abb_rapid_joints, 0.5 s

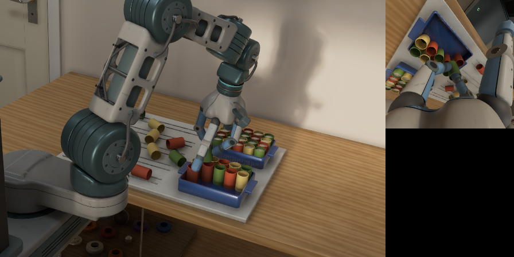R joints 88 -62 19 103 -15 59 -103, 420 -276 123, 2 14 -99, 0 99 14, 0, tips 0 -8 157, 119 0 143, 0 11 157, -115 0 145. Torso joints 535. Base. Camera -736 -620 764, 85 29 -44, 37 -93 9
MoveAbsJ [88.1,-62.5,18.9,103.4,-15.0,59.0,-102.7], vmax, fine, tool0;
g_MoveTo 0.0;
Set_thumb [0.0,-7.8,157.5];
Set_index [118.9,0.0,142.8];
Set_middle [0.0,10.8,156.8];
Set_ring [-115.4,0.0,145.2];
Set_torso [535.3];
Set_base [0.0,0.0,0.0];

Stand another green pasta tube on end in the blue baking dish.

MoveAbsJ [90.0,-61.0,19.5,104.7,-17.8,58.5,-103.5], vmax, fine, tool0;
Set_thumb [0.0,-6.8,156.4];
Set_index [118.7,0.0,143.1];
Set_middle [0.0,8.2,155.5];
Set_ring [-115.4,0.0,145.3];
